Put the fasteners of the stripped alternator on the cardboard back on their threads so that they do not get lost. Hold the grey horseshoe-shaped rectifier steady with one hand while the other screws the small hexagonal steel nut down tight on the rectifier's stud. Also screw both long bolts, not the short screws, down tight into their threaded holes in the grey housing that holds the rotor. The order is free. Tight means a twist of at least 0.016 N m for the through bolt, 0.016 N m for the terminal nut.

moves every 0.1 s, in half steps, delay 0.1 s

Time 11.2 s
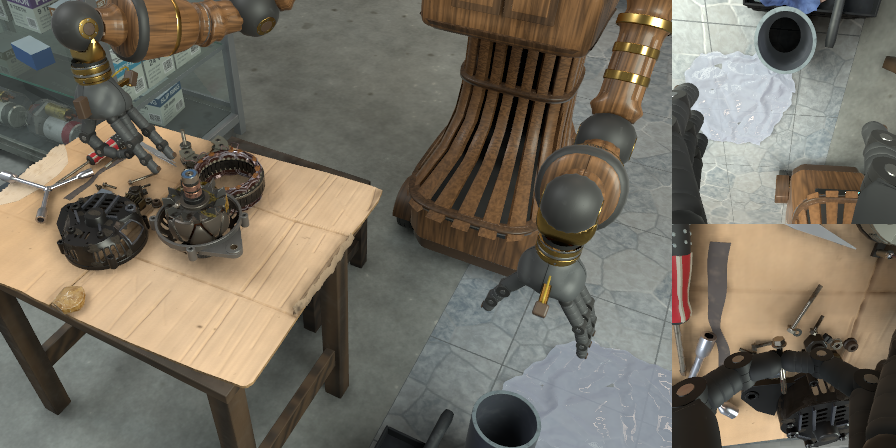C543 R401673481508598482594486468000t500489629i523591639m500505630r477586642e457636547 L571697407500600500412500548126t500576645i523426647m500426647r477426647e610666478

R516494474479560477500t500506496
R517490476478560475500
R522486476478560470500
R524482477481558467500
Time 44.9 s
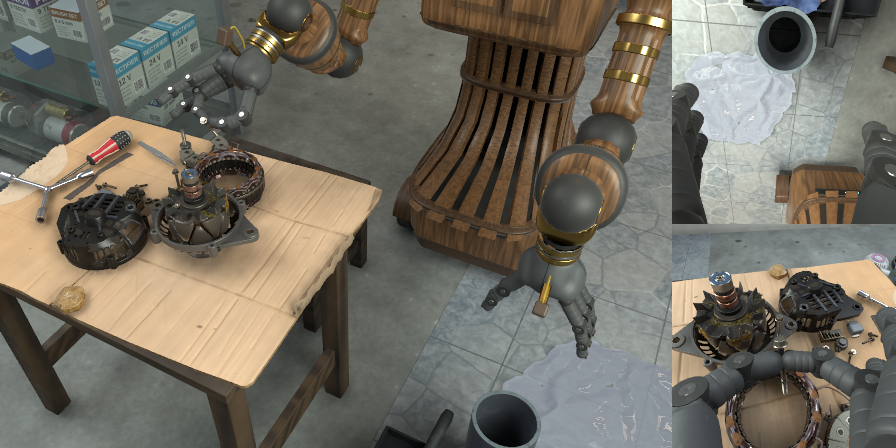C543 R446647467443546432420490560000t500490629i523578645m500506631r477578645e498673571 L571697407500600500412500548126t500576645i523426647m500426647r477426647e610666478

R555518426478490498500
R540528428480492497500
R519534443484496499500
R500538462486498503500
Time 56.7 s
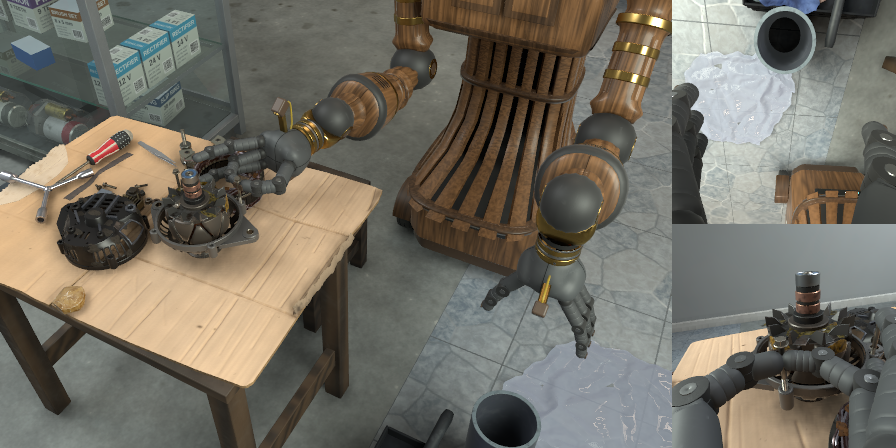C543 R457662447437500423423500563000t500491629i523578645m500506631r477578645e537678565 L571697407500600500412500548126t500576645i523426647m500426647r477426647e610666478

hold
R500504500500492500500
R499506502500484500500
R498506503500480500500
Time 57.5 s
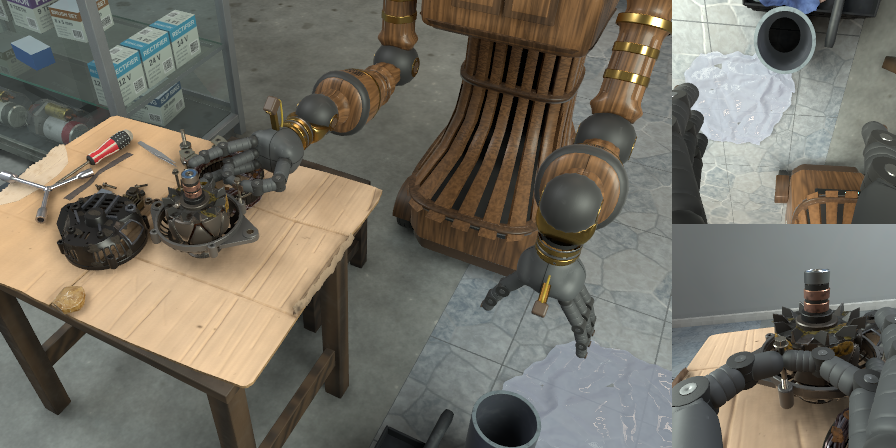C543 R457662447449499414414500551000t500491629i523578645m500506631r477578645e528679571 L571697407500600500412500548126t500576645i523426647m500426647r477426647e610666478

hold
Rt500513490m500480485r500499500
Rt500505497m500492496r500499500
Rt500499500m500501500r500501500
Rt500498500m500502500r500501500
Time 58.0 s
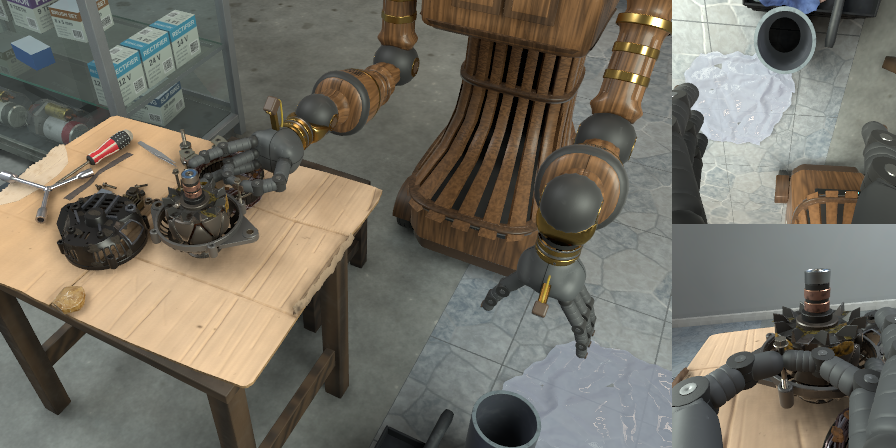C543 R457662447449499414414500551000t500490629i523578645m500506631r477577645e528679571 L571697407500600500412500548126t500576645i523426647m500426647r477426647e610666478

Rt500496500m500504500
Rt500495500m500505500
Rt500490500i500512494m500511500r500510495
Rt500493500i500518489r500512493
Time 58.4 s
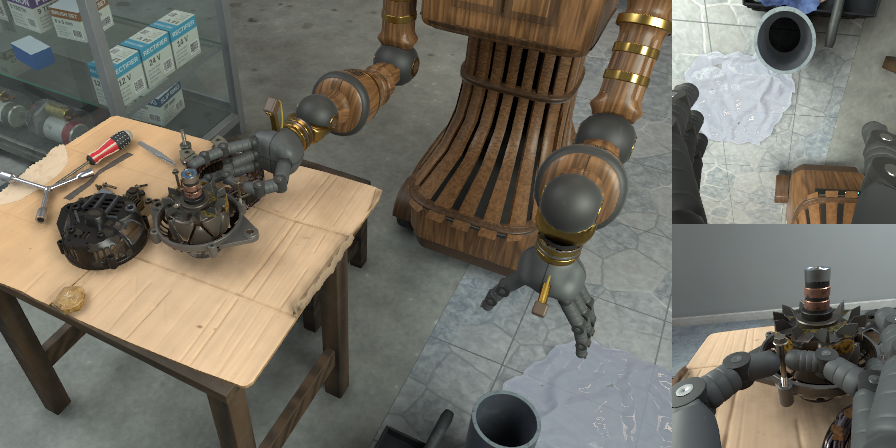C543 R457663447449500414414500551004t500487629i523578645m500509631r477578645e528679571 L571697407500600500412500548126t500576645i523426647m500426647r477426647e610666478

Ri500517489r500522485
Ri500512491m500502499r500517487
Ri500509493r500511491
Rr500503497
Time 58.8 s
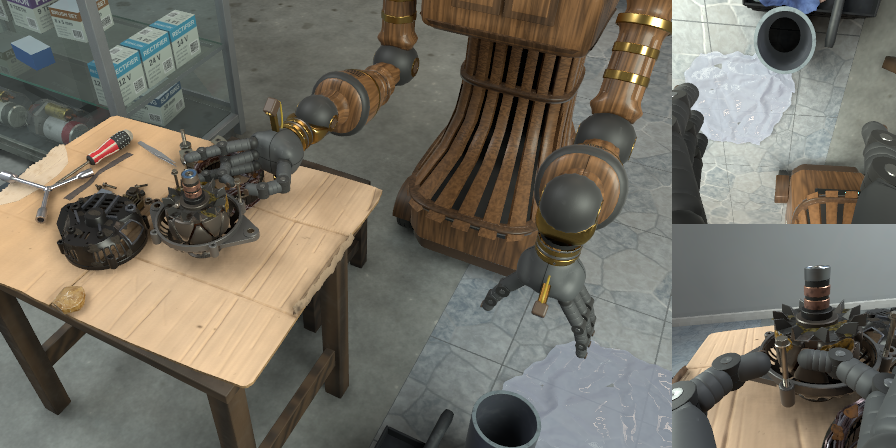C543 R457663447449500414414500551020t500481629i523596634m500518631r477599632e528679571 L571697407500600500412500548126t500576645i523426647m500426647r477426647e610666478

Rr500504497
hold
Ri500501499r500503497
Rr500501499
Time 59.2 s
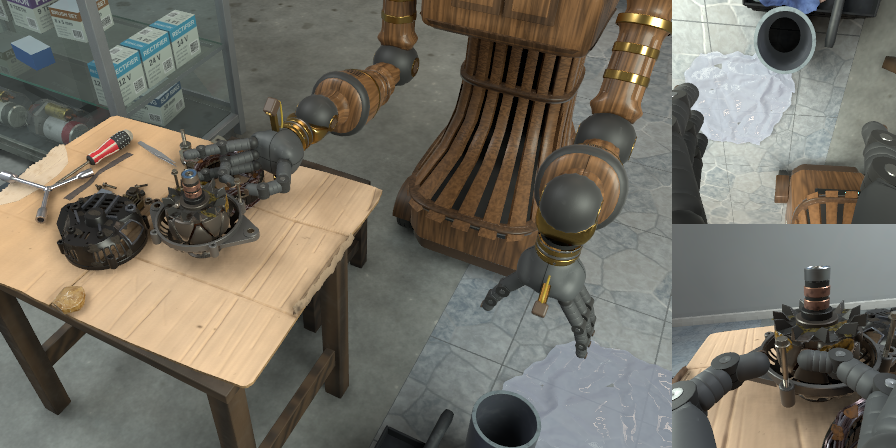C543 R457663447449500414414500551020t500480629i523602630m500518630r477602630e528679571 L571697407500600500412500548126t500576645i523426647m500426647r477426647e610666478

hold
R501498503
R505494510
R510490518
R513488520
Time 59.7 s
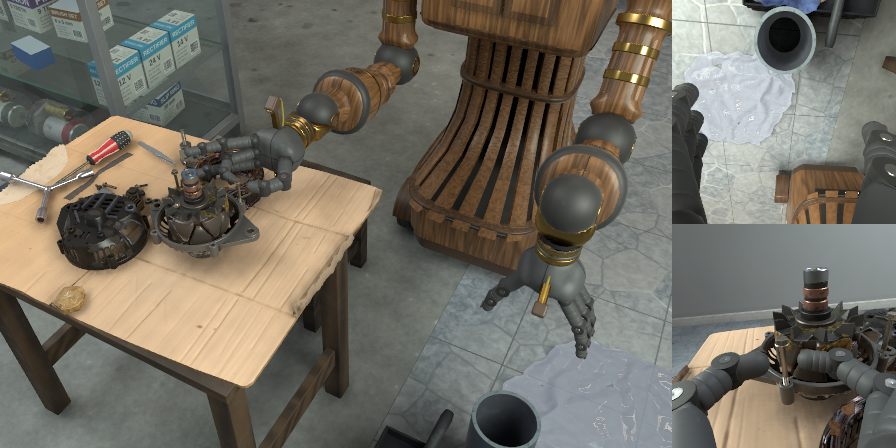C543 R458662449449500414414500551020t500480629i523602629m500518630r477603629e529679572 L571697407500600500412500548126t500576645i523426647m500426647r477426647e610666478

R513488520
R507492511
R502498504
hold
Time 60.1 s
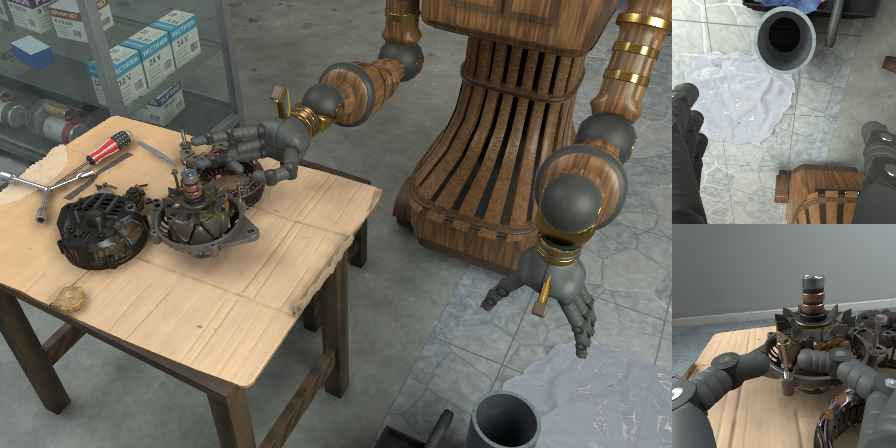C543 R460660452449500414414500551020t500480629i523602629m500518630r477603629e531679575 L571697407500600500412500548126t500576645i523426647m500426647r477426647e610666478

hold
R500498500 L500498500
R500492500e497492501 L500492500e500492500
R500478500e497480501 L500478500e500480500
R500464500e497466501 L500464500e500466500
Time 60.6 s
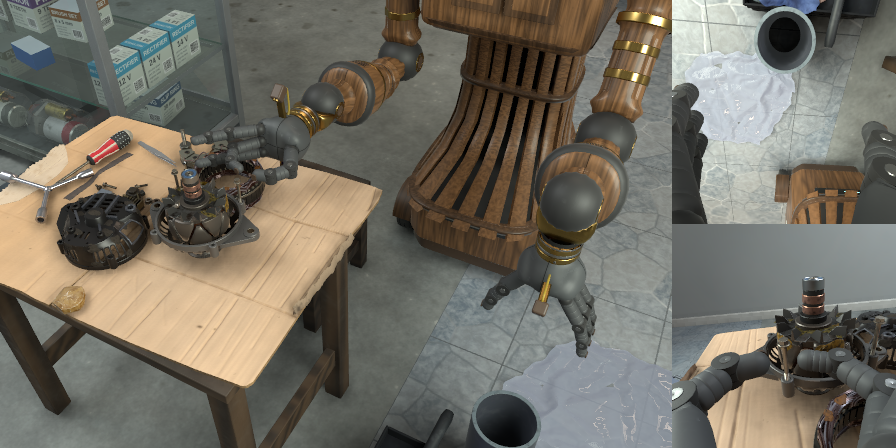C543 R460659452449500414414500551020t500480629i523602629m500518630r477603629e531678575 L571695407500600500412500548126t500576645i523426647m500426647r477426647e610665478

R500454500e497460501 L502454501e501458498
R500448500e498458499 L502448501e499456497
R502450501e498460499 L500450500e499458497
R502456501e499460502 L500458500e498460499
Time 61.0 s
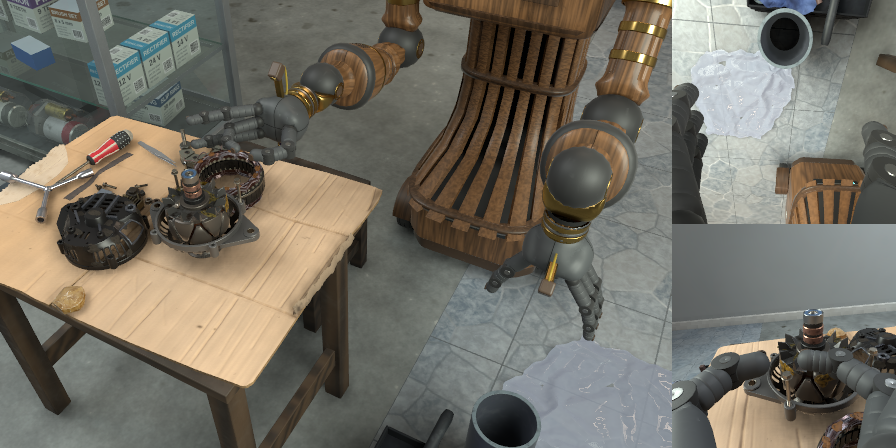C543 R460649452449500414414500551020t500480629i523602629m500518630r477603629e531670575 L571685407500600500412500548126t500576645i523426647m500426647r477426647e610657478

R500462500e499460502 L500462500e500460500
R500462500e499460502 L500462500e500460500
R500460500e497460501 L500460500e500460500
R500460500e499460502 L500460500e500460500
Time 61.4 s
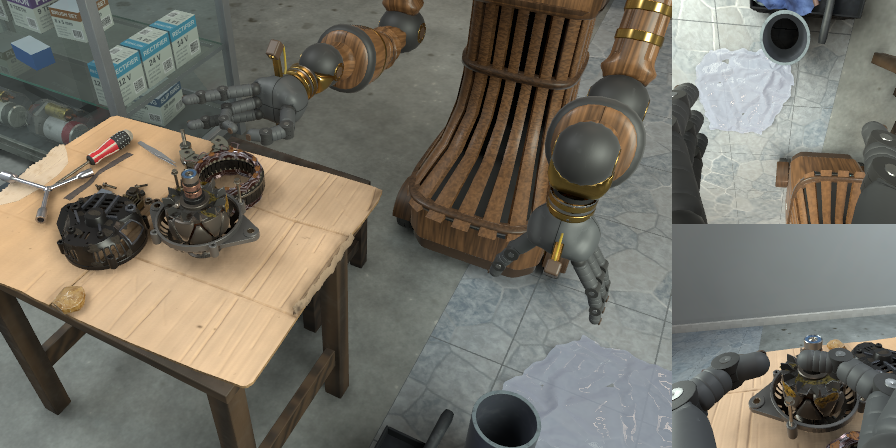C543 R460640452449500414414500551020t500480629i523602629m500518630r477603629e531661575 L571676407500600500412500548126t500576645i523426647m500426647r477426647e610648478

R500460500e499460502 L500460500e500460500
R500462500e499460502 L500462500e500460500
R500470500e500460504 L500470500e501462503
R502484501e500472504 L500484500e502476504
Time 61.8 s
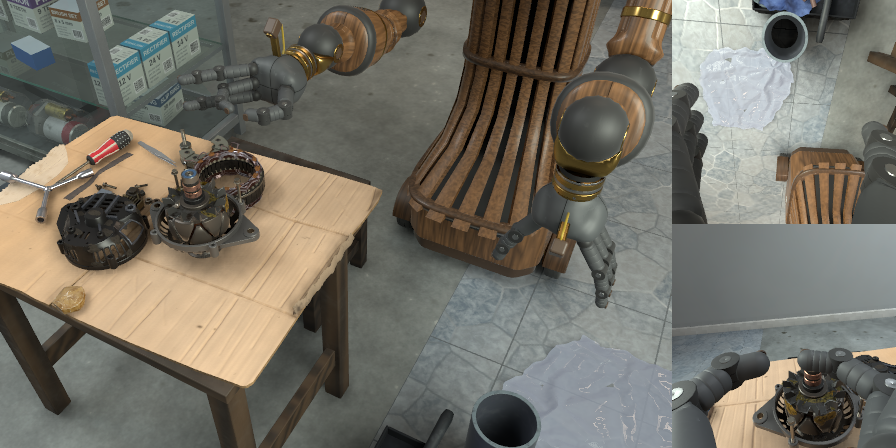C543 R460631452449500414414500551020t500480629i523602629m500518630r477603629e531652575 L571668407500600500412500548126t500576645i523426647m500426647r477426647e610639478

hold
R500500500
hold
hold
